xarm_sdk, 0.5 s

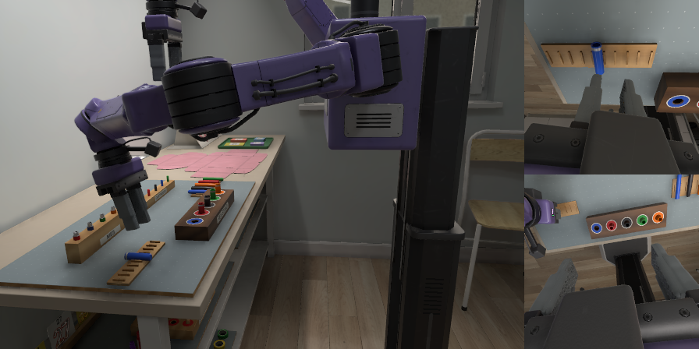R 486 51 1177, 0 0 -100, 0 -100 0, 94. L 513 228 893, -26 5 -96, -22 -98 1, 26. Base. Camera 158 915 1183, 13 -96 -26, -99 -13 -3
right.set_servo_cartesian([486.5, 50.7, 1177.1, 180.0, 0.0, 0.0])
right.set_gripper_position(850)
left.set_servo_cartesian([512.7, 228.4, 892.5, 179.6, 15.6, -12.8])
left.set_gripper_position(234)
base.move(0.0, 0.0, 0.0)

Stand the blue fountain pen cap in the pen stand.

right.set_servo_cartesian([486.4, 50.8, 1177.1, 180.0, 0.0, 0.0])
left.set_servo_cartesian([527.3, 252.0, 869.9, 179.9, 33.6, -1.5])
